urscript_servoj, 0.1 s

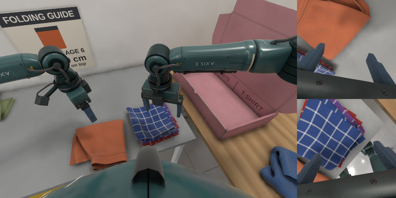R joints 90 19 -99 98 -92 88 -81, 422 -52 907, -1 -13 -99, -33 -93 13, 104. L joints 86 56 -95 109 -89 79 4, 423 221 901, -4 -11 -99, 75 65 -10, 85. Torso joints 389. Base. Head 0 48. Camera 108 0 1316, 67 0 -74, 0 -100 0
servoj([1.5736, 0.3337, -1.7358, 1.7135, -1.6038, 1.5380, -1.4171]) # right
rq_move(13) # right
servoj([1.4945, 0.9702, -1.6614, 1.9057, -1.5613, 1.3732, 0.0719]) # left
rq_move(59) # left
set_torso([0.389])
set_base([0.000, 0.000, 0.0000])
set_head([-0.0011, 0.8371])

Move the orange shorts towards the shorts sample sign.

servoj([1.5421, 0.3691, -1.7035, 1.7131, -1.6249, 1.5298, -1.3615]) # right
servoj([1.5006, 0.9740, -1.6730, 1.9458, -1.6078, 1.3870, -0.0479]) # left
set_torso([0.390])
